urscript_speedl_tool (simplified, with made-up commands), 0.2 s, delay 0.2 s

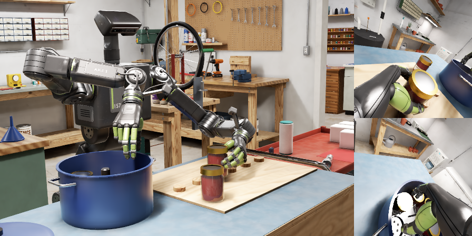R -133 325 1312, 0 100 0, -15 0 -99, 77, tips 15 1 124, 24 93 126, 6 93 125, -10 41 65, -22 40 59. L 135 423 1532, -80 44 -41, -46 0 89, 64, tips 14 -5 125, 23 -84 126, 6 -84 125, -9 -40 60, -21 -39 54. Base. Camera 1383, 0 17 98, 100 3 0

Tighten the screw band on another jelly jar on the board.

right: speedl(in_tool([0.173, -0.148, 0.009, 0.01, 0.00, -2.00]), a=5)
right: rq_move(50)
right: set_thumb([0.000, 0.000, 0.000])
right: set_index([0.000, 0.000, 0.000])
right: set_middle([0.000, 0.000, 0.000])
right: set_ring([0.000, 0.000, 0.000])
right: set_little([0.004, -0.005, 0.004])
left: speedl(in_tool([0.015, 0.127, 0.138, -0.40, 0.01, 0.19]), a=5)
left: rq_move(123)
left: set_thumb([0.000, 0.000, 0.000])
left: set_index([0.000, 0.000, 0.000])
left: set_middle([0.000, 0.000, 0.000])
left: set_ring([0.000, 0.000, 0.000])
left: set_little([0.000, 0.000, 0.000])
set_base([0.000, 0.000, 0.00])
